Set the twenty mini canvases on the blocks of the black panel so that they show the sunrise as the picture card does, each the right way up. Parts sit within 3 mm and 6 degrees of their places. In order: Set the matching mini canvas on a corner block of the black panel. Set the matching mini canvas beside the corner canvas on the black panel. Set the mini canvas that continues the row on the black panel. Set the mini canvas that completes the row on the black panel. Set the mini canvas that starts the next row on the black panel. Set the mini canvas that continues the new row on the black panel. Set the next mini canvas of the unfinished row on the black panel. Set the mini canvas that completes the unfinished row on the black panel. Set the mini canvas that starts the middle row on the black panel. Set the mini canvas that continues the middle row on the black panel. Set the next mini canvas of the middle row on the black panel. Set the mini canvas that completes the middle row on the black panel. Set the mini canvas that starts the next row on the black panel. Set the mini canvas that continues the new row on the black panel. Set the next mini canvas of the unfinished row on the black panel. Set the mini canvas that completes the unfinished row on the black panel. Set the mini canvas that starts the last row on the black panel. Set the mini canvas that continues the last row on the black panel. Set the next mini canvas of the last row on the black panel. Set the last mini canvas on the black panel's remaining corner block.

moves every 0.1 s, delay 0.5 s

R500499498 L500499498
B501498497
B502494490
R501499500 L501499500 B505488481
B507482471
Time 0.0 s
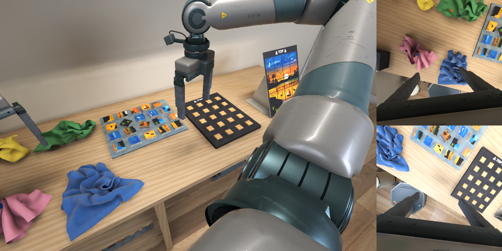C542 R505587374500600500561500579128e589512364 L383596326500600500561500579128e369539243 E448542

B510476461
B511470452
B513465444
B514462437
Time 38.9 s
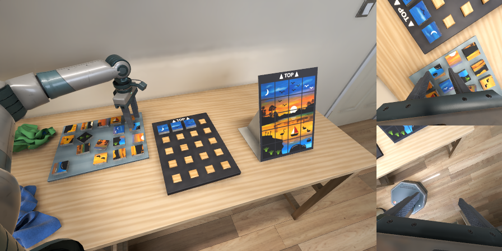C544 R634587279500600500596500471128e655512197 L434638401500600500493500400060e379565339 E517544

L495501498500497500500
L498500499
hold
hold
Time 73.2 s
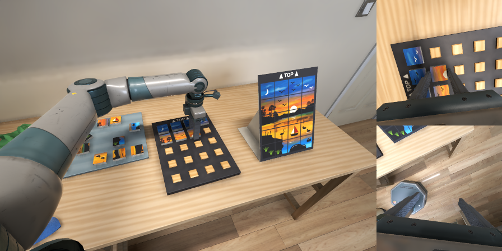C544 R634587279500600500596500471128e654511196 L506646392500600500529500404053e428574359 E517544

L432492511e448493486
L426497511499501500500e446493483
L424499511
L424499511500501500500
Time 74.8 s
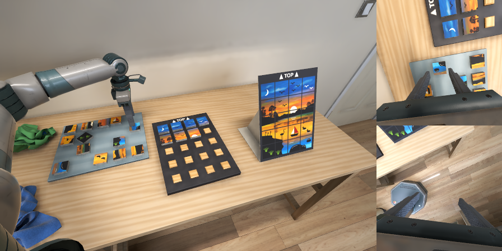C544 R634587279500600500596500471128e655511197 L431637405500600500526499403060e379565339 E517544

L459513505
L475509503
hold
hold
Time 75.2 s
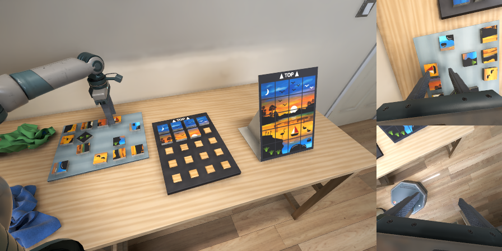C544 R634586279500600500596500471128e655511197 L407638409500600500525500403060e371564333 E517544

L499499499500500500500
hold
L500499499
hold
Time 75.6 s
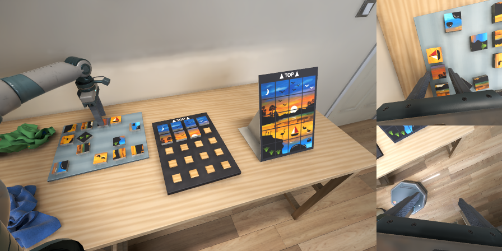C544 R634586279500600500596500471128e655511197 L394643411500600500524500403060e369565330 E517544

L500502499
L500508499
L500513499e503502502
L500515499
L500512500
L500508499
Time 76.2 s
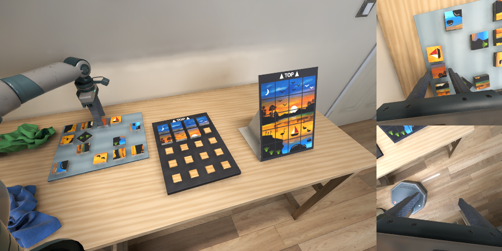C544 R634586279500600500596500471128e655511197 L394643411500600500524500403060e369565330 E517544

L500505499
L500502499
hold
hold
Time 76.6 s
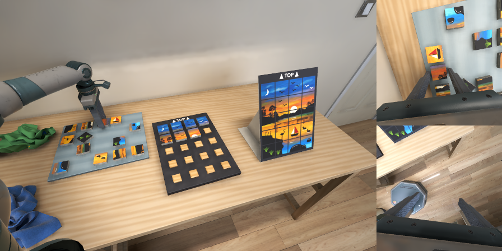C544 R634587279500600500596500471128e655511197 L394647411500600500525500403060e369566330 E517544

L500499499500500500485
hold
hold
L500499499500500500493
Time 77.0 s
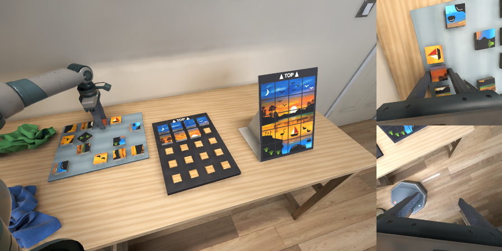C544 R634587279500600500596500471128e655511197 L394649411500600500524500403060e369567330 E517544

L500495499
L500488499
L503481499500500500504
L507476499500498500500
L517474497500494500500
L530474496500489500500
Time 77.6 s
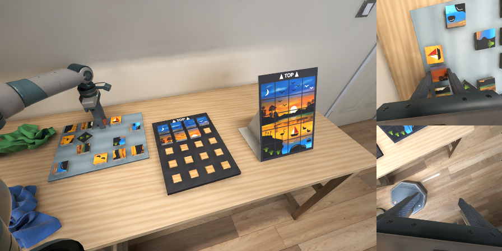C544 R634587279500600500596500471128e655511197 L394649411500600500524500403049e369567330 E517544

L546478494500484500500
L558485493500479500500
L566492492500476500500e520500518
L569496491500475500500e524500521
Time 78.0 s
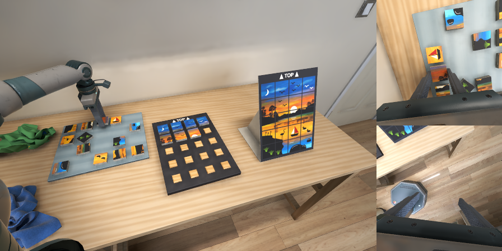C544 R634587279500600500596500471128e655511197 L394645411500600500525500403049e369565330 E517544

L571498491500475500500
L571499490500474499500
L571499491500474499500
L571499491500474499500
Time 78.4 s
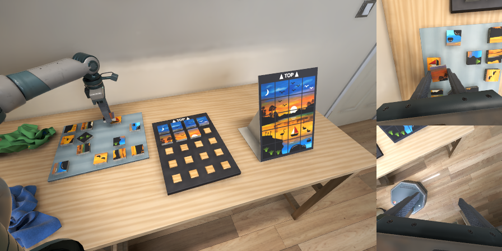C544 R634587279500600500596500471128e655511197 L407638410500600500540500408049e371564332 E517544

L572499491499474499500
L572499491499474499500
L571499490500474500500e545504524
L571499490500474500500
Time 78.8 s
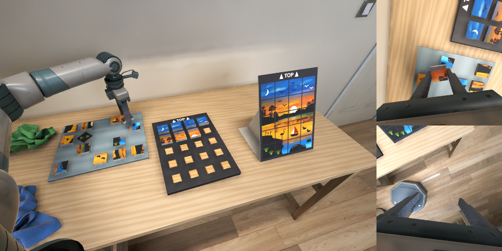C544 R634587279500600500596500471128e655511197 L429637407499600500564501423049e378564339 E517544

L571499491500474500500
L571499491500474499500
L571499491500475499500
L571499491501475499500e556503517
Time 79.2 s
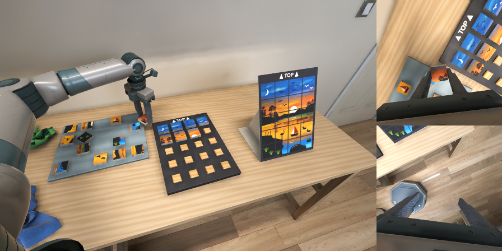C544 R634587279500600500596500471128e655511197 L452637405500600500583500444049e390567346 E517544

L571499491501474500500
L571500491501474500500
L568503492500475500500
L565507492500476499500
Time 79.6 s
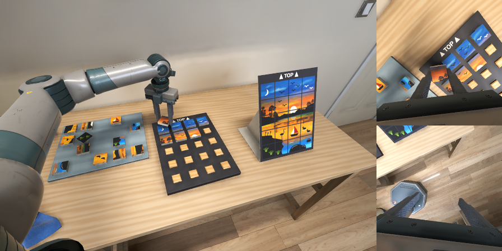C544 R634587279500600500596500471128e655511197 L475637402500600499596500471049e405569354 E517544

L556509493500479499500
L545509494501483499500
L530507495501489499500
L516504497
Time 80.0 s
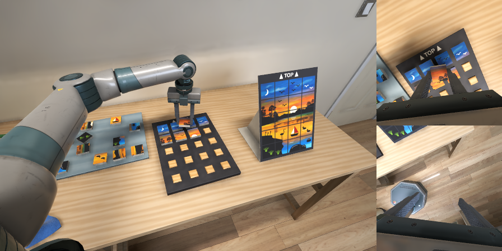C544 R634587279500600500596500471128e654511197 L498637399500600500600500499049e423570359 E517544

hold
L501500499500499500500
hold
hold
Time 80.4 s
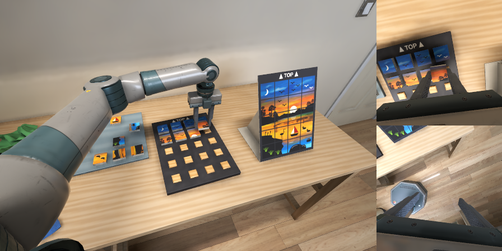C544 R634587279500600500596500471128e654511196 L517640397500600499597500523049e441573360 E517544

L500505499
L499510499500499500500
L499514499
L499513499
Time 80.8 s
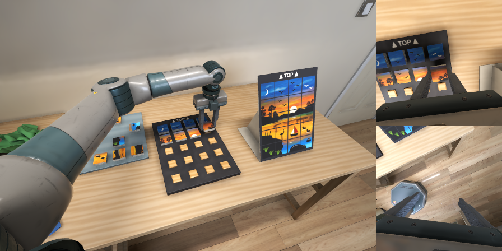C544 R634587279500600500596500471128e654511196 L521641397500600500596500528049e444574360 E517544

L499510500
L499507500
L499505500
L499504499500500500510
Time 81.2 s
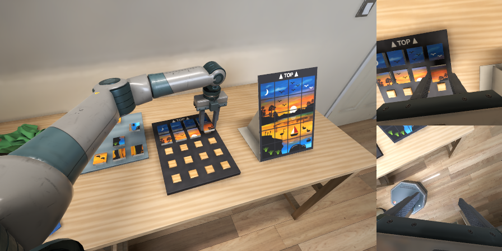C544 R634587279500600500596500471128e654511197 L522643397500600500596500529049e445574360 E517544

L499503499500500500504
L499499499
L499492499e500493501
L498485499
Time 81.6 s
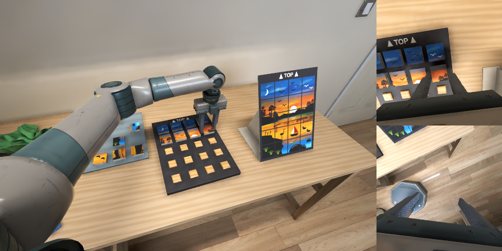C544 R634587279500600500596500471128e654511197 L522646397500600500596500529049e445576359 E517544

L494479498500503499500
L487477495500507500500
L474477490500515500500
L461481485500522500507
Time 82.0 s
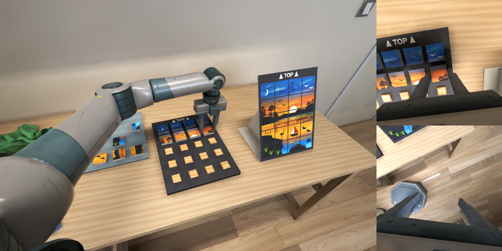C544 R634587279500600500596500471128e654511196 L522648397499600500596501529053e445577359 E517544

L448486481500530500500
L439492478499535500500
L434496476499538500500
L433498474499539500500e432493485
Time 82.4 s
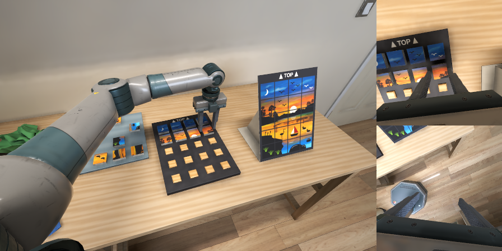C544 R634587279500600500596500471128e654511196 L520642396500600500596500527053e443574360 E517544

L433499474499539500500
L432499474499539500500
L432500474499539501500
L432500474499539501500
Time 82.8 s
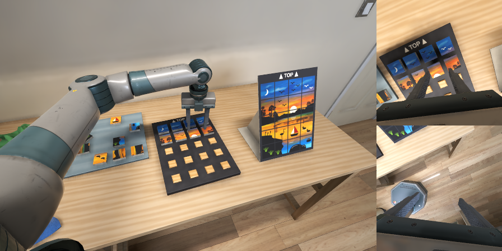C544 R634587279499600500596501471128e654511196 L506637391500600501600500498060e427571359 E517544

L433502474499539501500
L433504474499538500500
L437509475499537500500
L442512478500534500500
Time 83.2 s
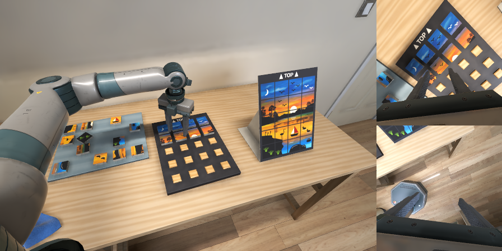C544 R634587279499600500596501471128e654512196 L485637384500600501590500456060e405569353 E517544

L453514482500528500500
L464513486500521501500
L478509491
L489504495500506501500
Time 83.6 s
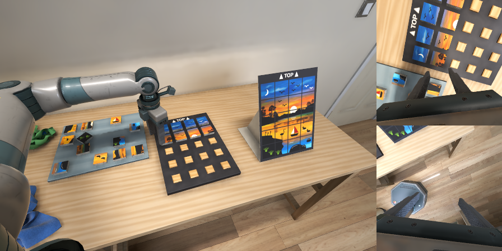C544 R634587279499600500596500471128e655512197 L464638376500600500563500422060e385568343 E517544

hold
hold
hold
L499506500
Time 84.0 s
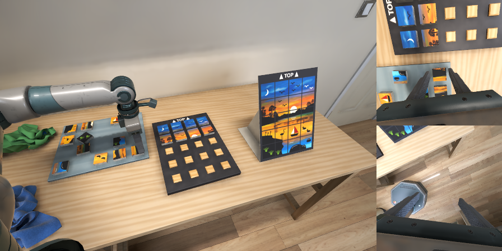C544 R634587279500600500596500471128e655512197 L448642370500600500534500406060e371567333 E517544

L500512500
L500516500
L500514500
L499510499
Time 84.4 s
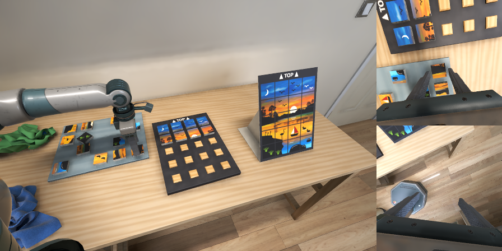C544 R634587279500600500596500471128e655511197 L445643368500600500529500404060e369567331 E517544

L499506499500501500500e502499502
L499503499
L500501500500500499485
hold
